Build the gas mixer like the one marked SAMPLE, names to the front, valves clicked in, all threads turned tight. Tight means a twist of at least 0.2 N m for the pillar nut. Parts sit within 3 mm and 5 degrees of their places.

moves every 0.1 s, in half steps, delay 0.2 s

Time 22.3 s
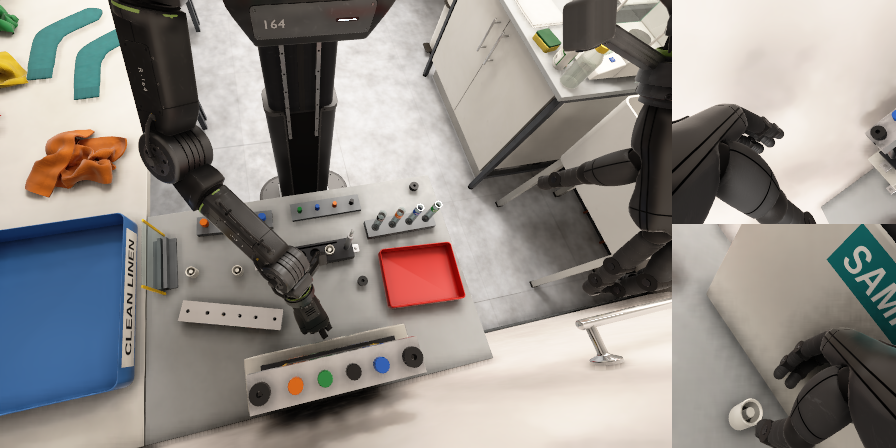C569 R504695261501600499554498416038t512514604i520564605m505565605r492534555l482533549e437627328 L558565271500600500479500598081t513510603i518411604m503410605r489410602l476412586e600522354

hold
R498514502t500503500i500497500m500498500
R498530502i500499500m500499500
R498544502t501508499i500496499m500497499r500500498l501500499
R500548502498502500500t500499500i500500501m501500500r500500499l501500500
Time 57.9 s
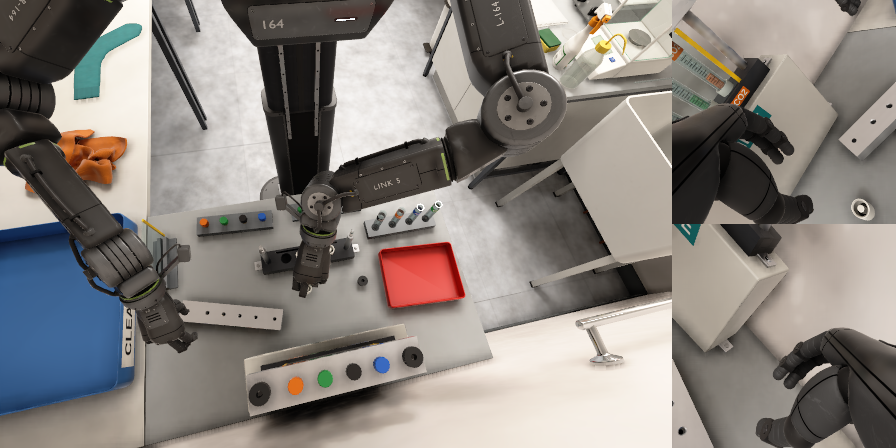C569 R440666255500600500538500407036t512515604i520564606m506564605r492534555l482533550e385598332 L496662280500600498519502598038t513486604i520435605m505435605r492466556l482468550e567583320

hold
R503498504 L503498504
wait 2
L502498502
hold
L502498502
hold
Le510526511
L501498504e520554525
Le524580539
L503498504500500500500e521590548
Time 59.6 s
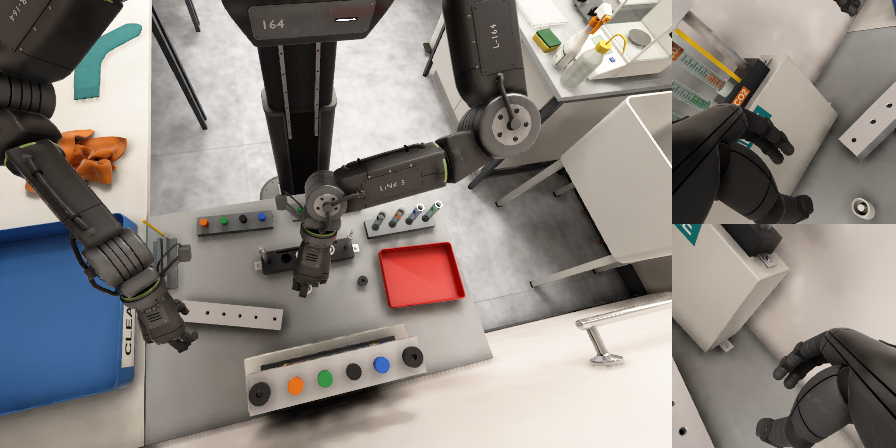C569 R440666255501600500538500407036t512515604i520564606m506564605r492534555l482533550e385598332 L496661280500600499519501598038t513486604i520435605m505435605r492466556l482468550e571599328

hold
L503498504
hold
L503522504500502500500
L502566502500506500500
L501606504500510500500
L503626504498514500500
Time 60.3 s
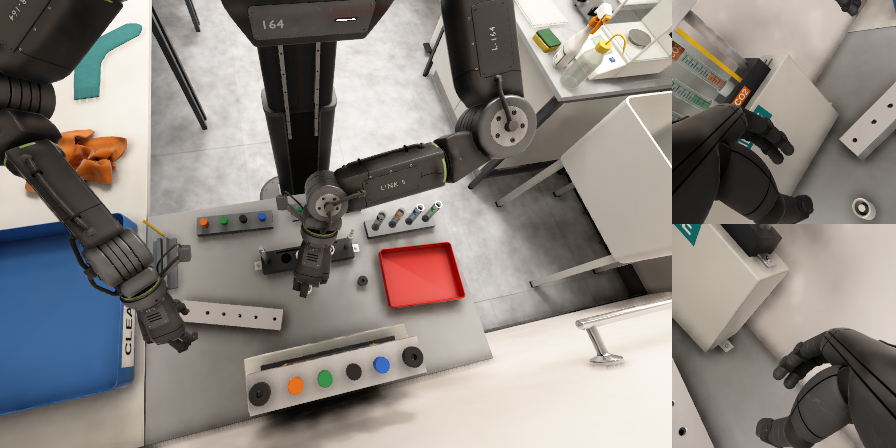C569 R440666255501600500538500407036t512515604i520564606m506564605r492534555l482533550e386598332 L497662280500600498519502598038t513486604i520435605m505435605r492466556l482468550e571601330

L503626504498514500500e465546523
L503614504498512500500e462540519
L503596504498510500500e462532516
L501576504
L503554504
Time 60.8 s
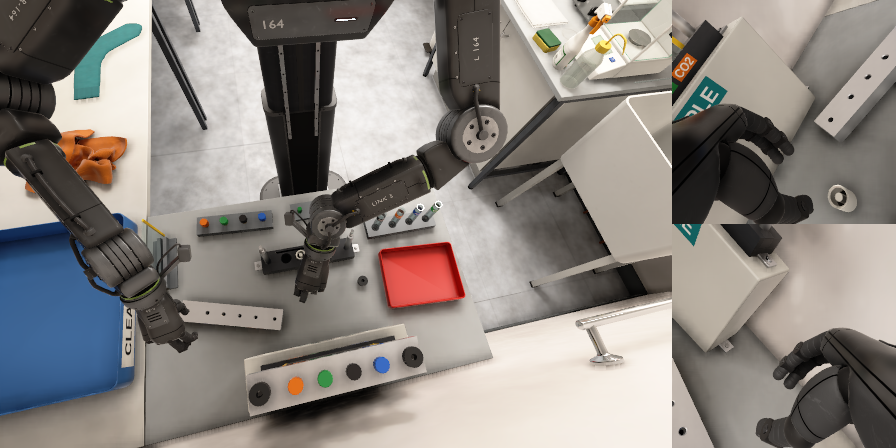C569 R440666255500600500538500407036t512515604i520564606m506564605r492534555l482533550e386598332 L497685280500600498527502596038t513486604i520435605m505435605r492466556l482468550e566610334

hold
hold
hold
hold
L500514502500502500500t500498500i500503500m500503500
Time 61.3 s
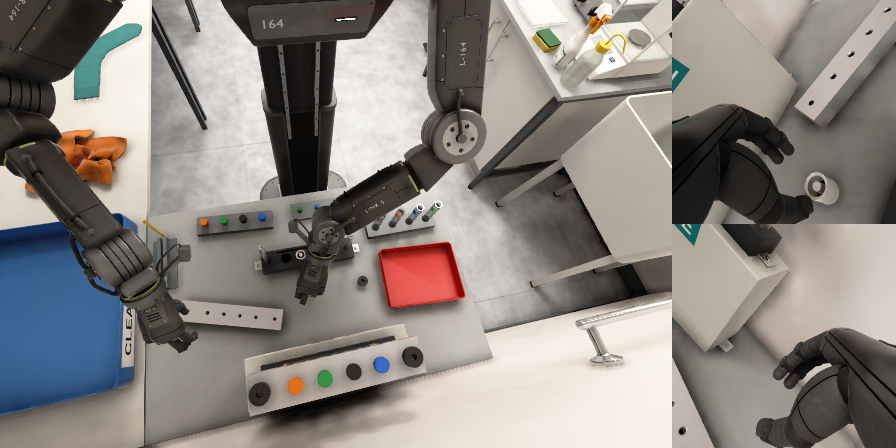C569 R440666255501600500538500407036t512515604i520564606m506564605r492534555l482533550e386598332 L497696280500600498530502595038t513486604i520435605m505435605r492466556l482468550e561614337

L501530504t500497500i500502500m500501500r500500499l501500499
L501546504t500491499i500504499m500504499r500500498l501499498
L501550504t500500501i500501500m500500501r500500499l500499500
L501544504t500495500i500504500m500503500l500499500
L501534504t500502500i500500501m500501500r500500501l500500501
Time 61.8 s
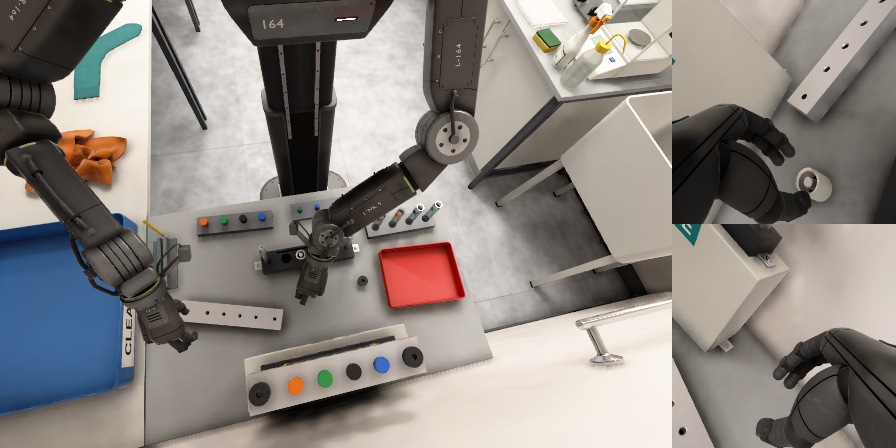C569 R440666255501600500538500407036t512515604i520564606m506564605r492534555l482533550e386598332 L497701280500600498531502595030t513481604i520439605m505438605r492466555l482467549e559616338

Lt500501500m500501500
Li500499500
L500502502
hold
hold
